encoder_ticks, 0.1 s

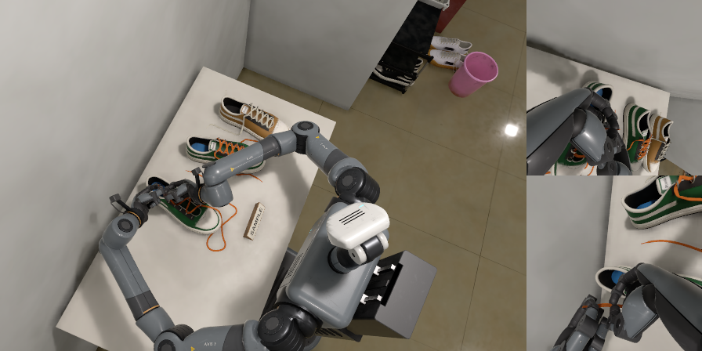R joints 44 39 -49 108 -155 69 -2, 593 26 150, 67 69 -27, 27 -57 -77, 0, tips 17 38 108, 24 52 110, 6 44 75, -13 40 66. L joints 47 43 -45 70 -69 63 -112, 603 14 185, -31 -94 -13, -53 5 85, 0, tips 17 -41 107, 24 -50 108, 6 -45 64, -14 -43 56. Torso joints 658. Base. Camera 238 274 1452, 8 -35 -93, -86 -50 11
2546,2491,1495,3276,285,2837,2028,0,17,38,108,24,52,110,6,44,75,-13,40,66,2580,2540,1539,2848,1257,2767,773,0,17,-41,107,24,-50,108,6,-45,64,-14,-43,56,658,0,0,2048

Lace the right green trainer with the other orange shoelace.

2546,2492,1495,3276,284,2837,2029,0,18,44,105,24,45,106,6,44,72,-13,40,63,2580,2540,1539,2848,1257,2767,773,0,18,-45,105,24,-45,105,6,-45,64,-13,-42,56,658,0,0,2048
